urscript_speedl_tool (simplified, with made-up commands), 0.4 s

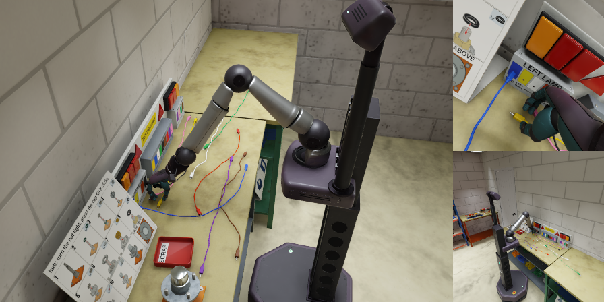R -269 1170 1178, -2 99 -10, -99 0 17, 22, tips 15 29 124, 23 65 125, 6 66 126, -10 40 66, -21 39 60. Base. Camera 2070, 0 62 78, 100 0 0

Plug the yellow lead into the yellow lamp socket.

speedl(in_tool([0.001, 0.003, 0.037, 0.00, 0.00, 0.00]), a=5)
rq_move(197)
set_thumb([0.000, 0.000, 0.000])
set_index([0.000, 0.000, 0.000])
set_middle([0.000, 0.000, 0.000])
set_ring([0.000, 0.000, 0.000])
set_little([0.000, 0.000, 0.000])
set_base([0.000, 0.000, 0.000])
